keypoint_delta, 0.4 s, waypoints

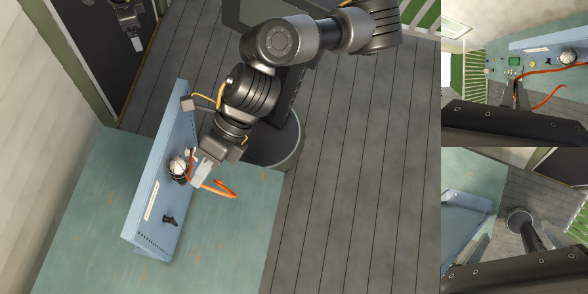R -240 878 692, 1 100 5, -27 -5 96, 110. L -40 698 203, -44 73 -51, 34 67 66, 6. Camera 2233, 0 93 36, 100 0 0

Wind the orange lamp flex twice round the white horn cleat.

R501499500500500499499501498 L519557422499494494503503503
